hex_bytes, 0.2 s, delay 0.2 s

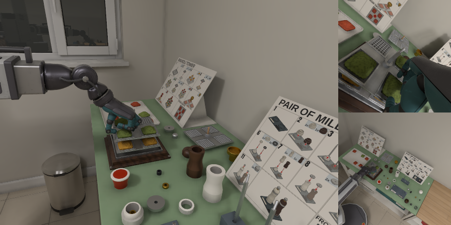R -143 357 630, -3 100 -4, 95 4 30, 26, tips 16 17 107, 17 79 105, 6 36 86, -9 31 78, -18 32 68. Base. Camera 452, 2 40 92, 100 -4 0

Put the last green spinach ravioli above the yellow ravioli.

85E81A6198157FA7C7B8E800800800800800800800800800800800800800800800800800800
